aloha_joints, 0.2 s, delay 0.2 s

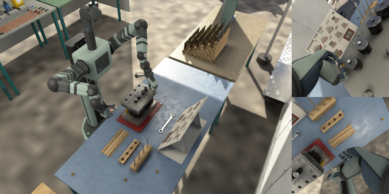R joints 148 54 37 97 71 -50 37, 440 -286 283, -3 87 -49, -1 -49 -87, 60, tips 12 3 105, 17 75 106, 3 76 105, -11 76 102. L joints 134 17 42 112 34 7 -16, 521 71 195, -1 0 -100, -96 28 0, 5, tips 15 -26 90, 16 -52 91, 6 -37 57, -8 -34 51. Torso joints 722. Base. Camera 1147 -946 1428, -38 56 -74, 84 55 -1
[2.341, 0.292, 0.729, 1.952, 0.598, 0.128, -0.275, 0.07, 0.015, -0.026, 0.090, 0.016, -0.052, 0.091, 0.006, -0.037, 0.057, -0.008, -0.034, 0.051, 2.579, 0.950, 0.640, 1.685, 1.238, -0.869, 0.641, 0.75, 0.012, 0.003, 0.105, 0.017, 0.075, 0.106, 0.003, 0.076, 0.105, -0.011, 0.076, 0.102, 0.722, 0.000, 0.000, 0.000]

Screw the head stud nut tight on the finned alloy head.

[2.254, 0.425, 0.616, 1.726, 0.146, -0.399, -1.234, 0.00, 0.016, -0.034, 0.086, 0.017, -0.043, 0.087, 0.006, -0.037, 0.055, -0.008, -0.034, 0.050, 2.577, 0.948, 0.638, 1.680, 1.237, -0.871, 0.637, 0.75, 0.012, 0.002, 0.105, 0.017, 0.075, 0.106, 0.003, 0.076, 0.105, -0.011, 0.077, 0.102, 0.722, 0.000, 0.000, 0.000]
